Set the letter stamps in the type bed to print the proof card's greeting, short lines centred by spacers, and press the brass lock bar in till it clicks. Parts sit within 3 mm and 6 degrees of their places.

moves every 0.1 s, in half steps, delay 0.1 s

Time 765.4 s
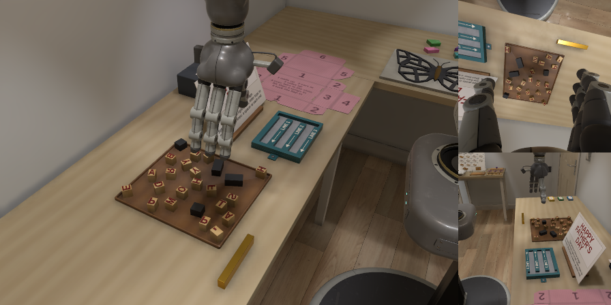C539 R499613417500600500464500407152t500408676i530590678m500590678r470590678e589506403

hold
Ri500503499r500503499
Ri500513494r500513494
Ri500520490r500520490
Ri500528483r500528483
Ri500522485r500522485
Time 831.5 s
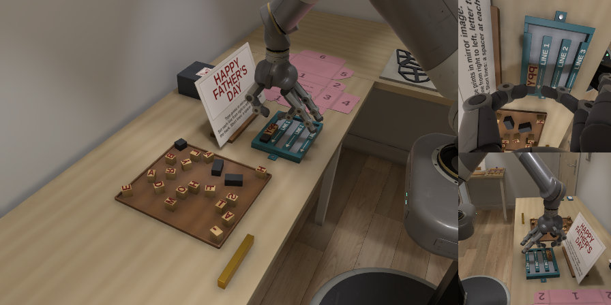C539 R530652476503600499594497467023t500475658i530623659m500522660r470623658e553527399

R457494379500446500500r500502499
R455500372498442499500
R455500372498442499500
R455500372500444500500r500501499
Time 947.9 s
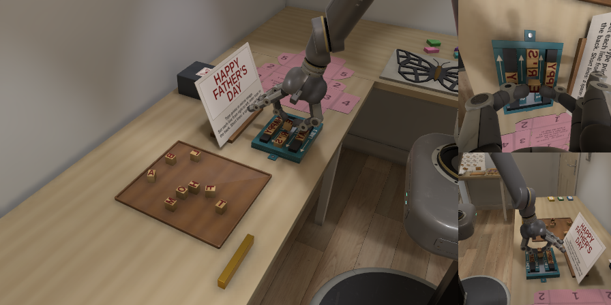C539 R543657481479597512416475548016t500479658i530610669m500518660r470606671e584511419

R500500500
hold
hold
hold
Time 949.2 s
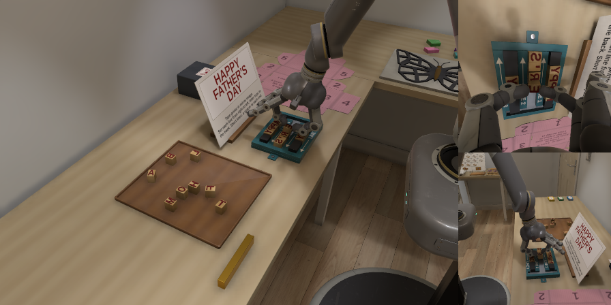C539 R542661480479597512416475548016t500479658i530610669m500518660r470606671e582512422

R503504499
R501502496499500497500
R498502499495500494500
R497502501493500489500
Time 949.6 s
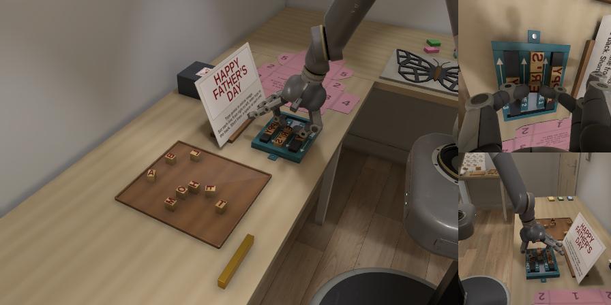C539 R543662479480597511415477548016t500479658i530610669m500518660r470606671e580513422

R497504503493500487500
R496504501493500487500
R494506500493500487500
R496508501493500487500
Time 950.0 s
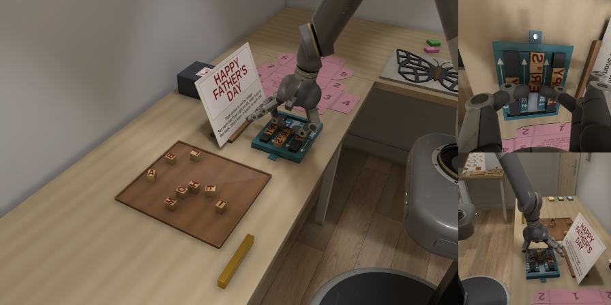C539 R542663480487599507414486549016t500479658i530610669m500518660r470606671e575515421

R496508499495500490500
R496506499496500492500
R496504499
R499504497
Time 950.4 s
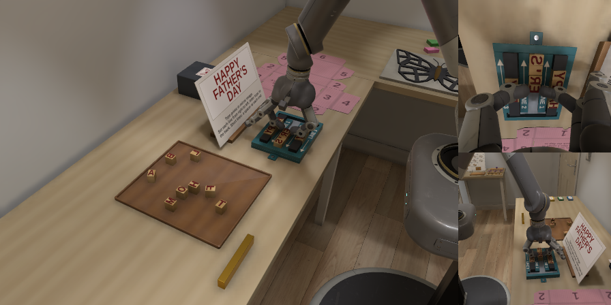C539 R541664480495600503413495549016t500479658i530610669m500518660r470606671e569519420

hold
hold
Rt500501500i500502499m500497499
R500500500t500499500i500501500m500499500
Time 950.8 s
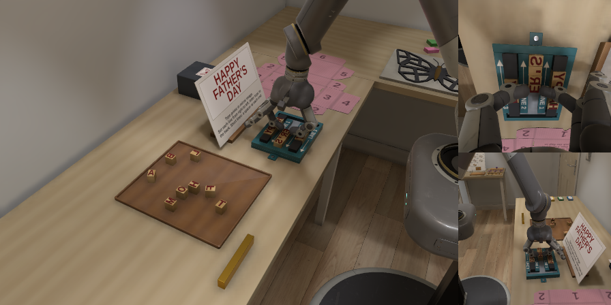C539 R541664480496600502413495549016t500479658i530610669m500518660r470606671e569519420

Rt500498500m500502500
R500498500t500497500m500503500
R501486498t500496500m500504500
R501470498t500498500i500503498r500503498
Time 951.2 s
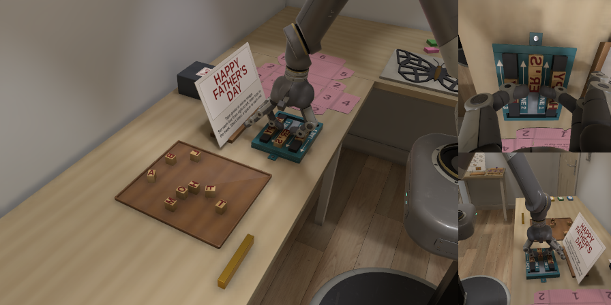C539 R541664480496600502413495549019t500478658i530610669m500520661r470606671e569519420

R498450493i500508494r500511493
R495438484i500511492r500514490
R486444460i500510492r500512491
R476460436i500508493
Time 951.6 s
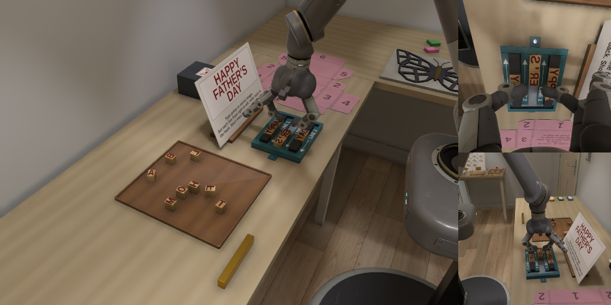C539 R540652477495600503413494549023t500476658i530617664m500522661r470618663e577512412

R461478418i500505495r500505496
R450494413500498500500i500504497r500504496
R437500415r500503497e490500459
R429500421m500500499r500504496e479506460
